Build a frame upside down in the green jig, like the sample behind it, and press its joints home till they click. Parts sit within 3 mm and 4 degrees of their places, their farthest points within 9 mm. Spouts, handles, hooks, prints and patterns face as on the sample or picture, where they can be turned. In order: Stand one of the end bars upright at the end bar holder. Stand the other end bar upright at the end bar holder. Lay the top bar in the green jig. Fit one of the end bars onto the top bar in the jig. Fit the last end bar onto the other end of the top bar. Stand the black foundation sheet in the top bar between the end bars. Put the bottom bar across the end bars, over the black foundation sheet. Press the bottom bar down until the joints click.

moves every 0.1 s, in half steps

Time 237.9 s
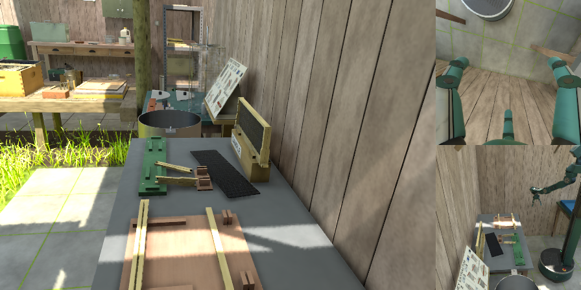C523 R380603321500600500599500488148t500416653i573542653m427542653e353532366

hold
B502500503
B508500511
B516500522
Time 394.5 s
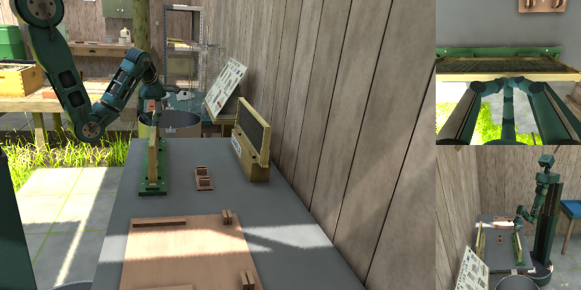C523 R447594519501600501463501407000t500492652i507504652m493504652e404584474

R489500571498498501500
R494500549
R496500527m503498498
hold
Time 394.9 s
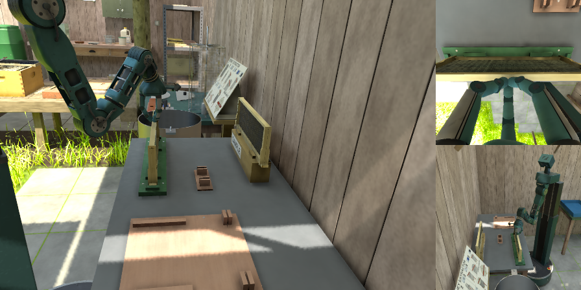C523 R445594531500600500464500407000t500492652i507504652m493504652e406582480

hold
Ri496498498
hold
R500502500
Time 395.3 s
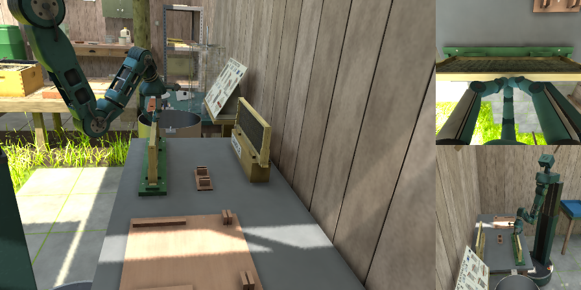C523 R445594531500600500464500407000t500492652i507504652m493504652e406582480

R500506500501500502500
R500512500
R500520500500500503500
R501524502
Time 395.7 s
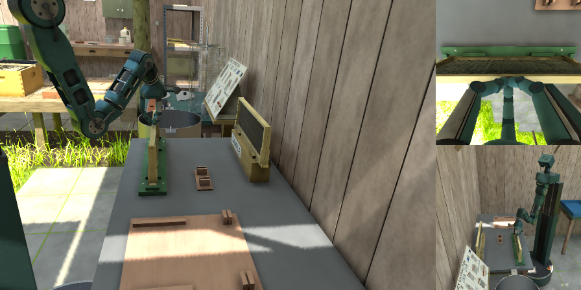C523 R445597531499600500464500407000t500492652i507504652m493504652e405583479

R501526502t500504499
R498526501t500505498i494496497m505497497
R498534501t500516492i480489487m519489487
R498542501t500526483i469482474m530482474
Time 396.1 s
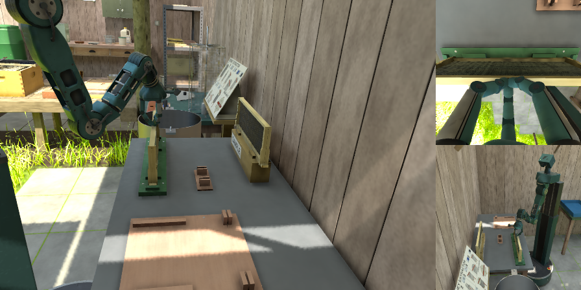C523 R445598531500600502464502407000t500493651i506503651m494504651e404583478

R500542500t500529480i466480468m534481469
R500544500t500528481i466480469
Rm533481470
hold
hold
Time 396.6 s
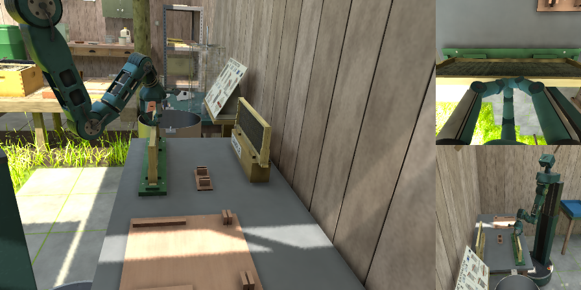C523 R445598531501600503464503407000t500494651i505503651m495503651e404583478

R499538498
R499532498t500528481i465480469m534481470
R499520498
R499508498
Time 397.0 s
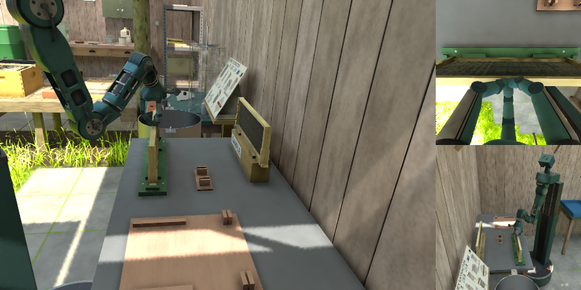C523 R445598531500600501464501407000t500494651i505503651m495503651e404583478

R499496498
R499484498
R499480498
R499484498m534480468
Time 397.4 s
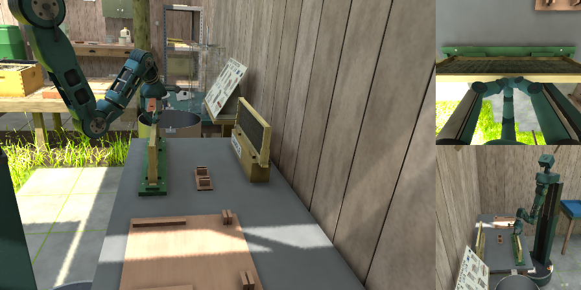C523 R445595531499600500464500407000t500494652i505503652m495503652e406583480

R500492500
hold
hold
hold
Rt500526482i468481471m531482472
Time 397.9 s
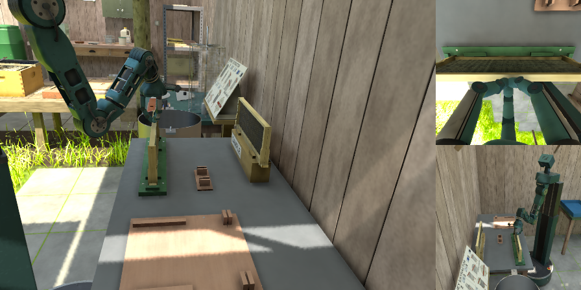C523 R445594531499600500464500407000t500494652i505503652m495503652e406582480

Rt500520487i474485479m525486480
R500498500t500516490i479488484m520488484
R500490500t500506495i489494491m510494491
R498476501502500499500t500486499i510506498m490506498
R494454499511502494500t500475500i524514501m476514501
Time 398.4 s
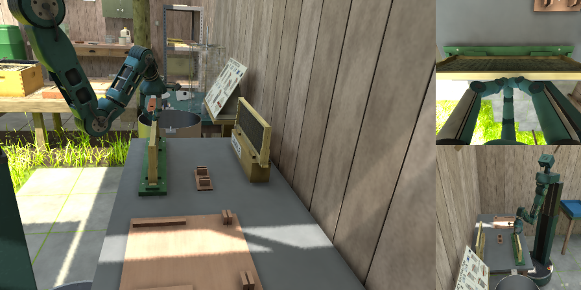C523 R445592531499600500464500407000t500491651i507504651m493504650e407582481

R490436498520502489500t500478501i525514502m475514502
R488430495520498489500t500483501m482510502
R485432494516494492500i507504500
R487448497511492494500m498501500
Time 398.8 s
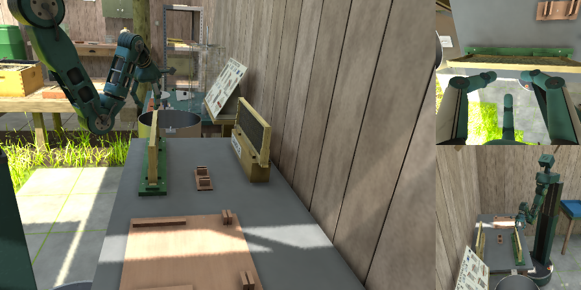C523 R442577531507599514465516408052t500466652i530517653m470517652e410581483

R492468499506492498500t500499500
R494486499500494500500t500501500m501499500
hold
Ri499500500
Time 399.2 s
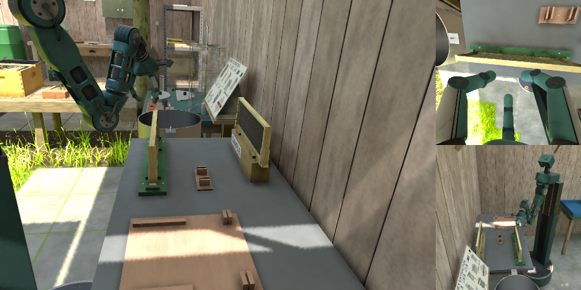C523 R441573531507598516470518406052t500466652i530517652m470517652e412579485

hold
hold
Rm501500500
hold
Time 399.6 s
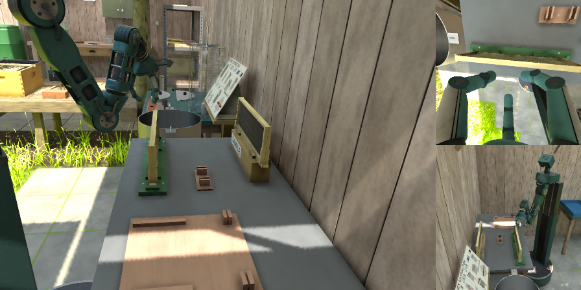C523 R441573531507598516469518406051t500466652i529517652m470517652e412579485

hold
hold
hold
hold
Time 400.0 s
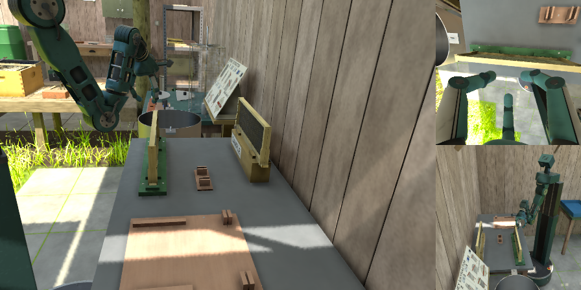C523 R441573531507598516469518406051t500466652i529517652m471517652e412579485

done
